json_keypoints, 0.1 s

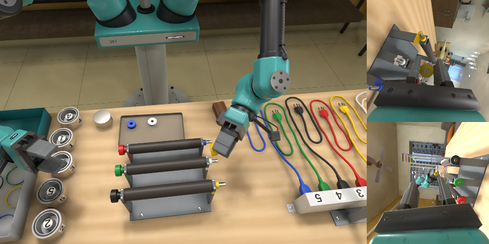R 822 -244 211, 43 90 11, 26 0 -97, 44. L 834 165 179, 70 -59 -40, 22 -36 91, 31. Camera 1096 18 714, -56 9 -83, 14 99 2
{"right": {"points": [770.3, -351.4, 197.3, 813.5, -243.7, 241.5, 830.1, -244.0, 179.8]}, "left": {"points": [749.7, 235.5, 227.1, 839.7, 155.9, 202.2, 828.6, 174.1, 156.0]}}

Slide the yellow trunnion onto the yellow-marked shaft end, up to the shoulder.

{"right": {"points": [770.5, -351.6, 197.2, 813.6, -243.8, 241.5, 830.1, -244.0, 179.8]}, "left": {"points": [769.0, 265.2, 206.2, 858.5, 188.7, 181.1, 854.3, 192.8, 161.7]}}
